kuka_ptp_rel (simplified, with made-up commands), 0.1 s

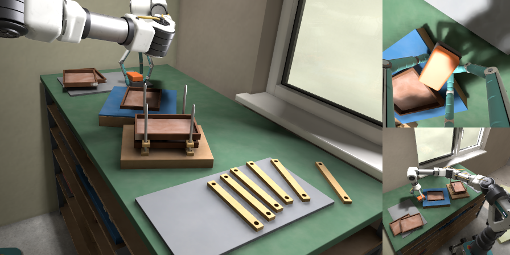R joints 65 62 -49 69 -107 108 -113, 537 -496 858, -17 1 -99, 40 -92 -8, 35, tips 0 -43 199, 4 13 194, -5 13 194. Torso joints 299. Base. Camera -731 -480 1290, 88 -17 -44, -15 -98 8

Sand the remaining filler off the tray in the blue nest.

PTP_REL {A1 -0.74, A2 1.35, A3 0.17, A4 0.34, A5 0.52, A6 -0.51, A7 -0.82}
GRIP(19.6)
